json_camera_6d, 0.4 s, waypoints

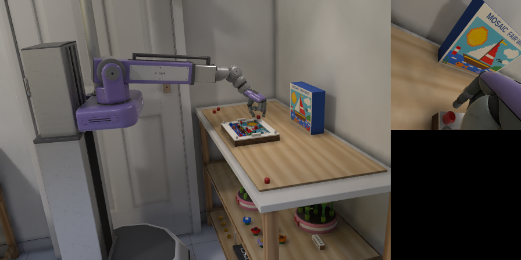R 302 -74 1740, 8 94 33, 93 4 -35, 16, tips 15 23 122, 15 72 123, 6 37 87, -9 32 78, -18 32 70. Base. Camera 582, -8 -94 -33
{"arm": {"position": [0.302, -0.074, 1.740], "rotation": [0.347, -0.338, 0.875, 0.934, 0.043, -0.354], "gripper": 0.016, "thumb": [0.015, 0.023, 0.122], "index": [0.015, 0.072, 0.123], "middle": [0.006, 0.037, 0.087], "ring": [-0.009, 0.032, 0.078], "little": [-0.018, 0.032, 0.070]}, "base": [0.000, 0.000, 0.000]}

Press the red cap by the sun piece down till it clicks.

{"arm": {"position": [0.311, -0.089, 1.730], "rotation": [0.347, -0.338, 0.875, 0.934, 0.043, -0.354], "gripper": 0.016, "thumb": [0.015, 0.022, 0.122], "index": [0.015, 0.072, 0.123], "middle": [0.006, 0.037, 0.087], "ring": [-0.009, 0.032, 0.077], "little": [-0.018, 0.032, 0.071]}, "base": [0.000, 0.000, 0.000]}
